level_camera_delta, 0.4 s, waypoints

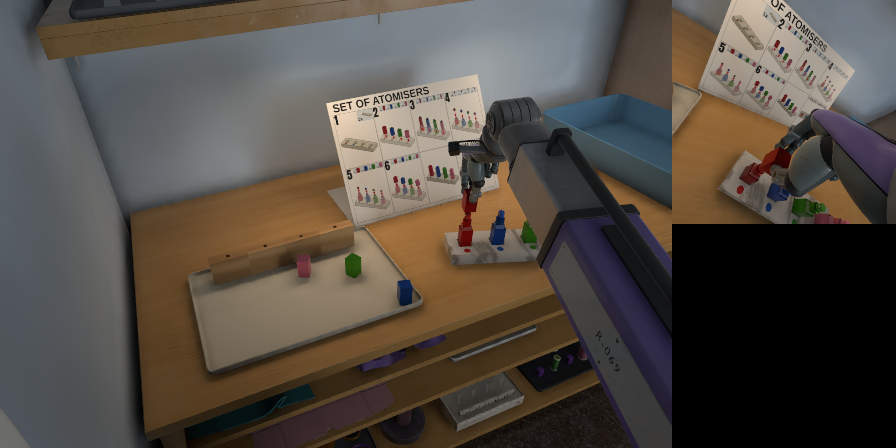R 249 512 824, -1 100 0, -2 0 100, 19, tips 14 30 122, 23 64 123, 6 64 123, -8 28 65, -17 31 56. Base. Camera 1466, -3 57 82, 100 5 0

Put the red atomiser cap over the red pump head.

R499503500502501497485t502521492i498489497m499489496r500500499l500500501 B499500500
